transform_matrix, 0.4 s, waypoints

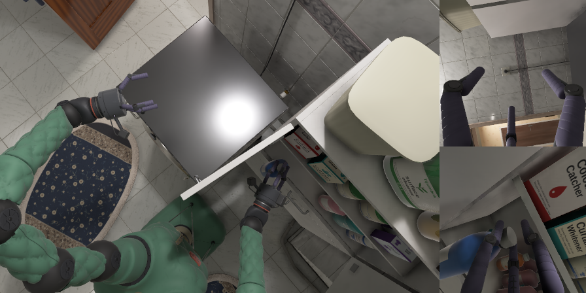R 664 20 1099, 94 34 -9, 9 3 100, 36. L 476 448 1305, 90 -43 -7, -21 -28 -94, 102. Camera 470 139 2086, 7 8 -99, 76 -65 0
right matrix: -0.343 0.085 0.935 0.664 0.939 0.030 0.342 0.020 0.001 0.996 -0.091 1.099; gripper: 0.036
left matrix: -0.382 -0.205 0.901 0.476 -0.861 -0.276 -0.427 0.448 0.336 -0.939 -0.071 1.305; gripper: 0.102

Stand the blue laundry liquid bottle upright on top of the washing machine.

right matrix: -0.447 0.082 0.891 0.549 0.895 0.039 0.445 0.041 0.002 0.996 -0.090 1.112; gripper: 0.000
left matrix: -0.394 0.171 0.903 0.475 -0.754 0.502 -0.424 0.448 -0.526 -0.848 -0.069 1.305
